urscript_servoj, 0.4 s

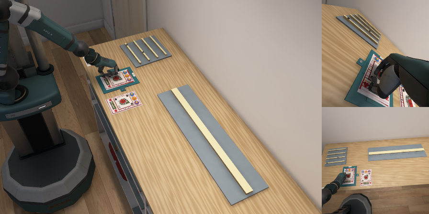R joints -81 9 130 4 0, 114 461 14, 0 0 -100, 14 99 0, 2, tips 17 35 107, 18 59 108, 6 43 74. Torso joints 470. Base. Camera 1304 180 1063, -62 29 -73, 43 90 0
servoj([-1.4211, 0.1514, 2.2696, 0.0737, -0.0069])
rq_move(251)
set_thumb([0.017, 0.035, 0.107])
set_index([0.018, 0.059, 0.108])
set_middle([0.006, 0.043, 0.074])
set_torso([0.470])
set_base([0.000, 0.000, 0.0000])

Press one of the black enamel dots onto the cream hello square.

servoj([-1.4218, 0.1562, 2.2778, 0.0562, 0.0050])
rq_move(255)
set_thumb([0.017, 0.039, 0.106])
set_index([0.020, 0.050, 0.107])
set_middle([0.006, 0.044, 0.074])
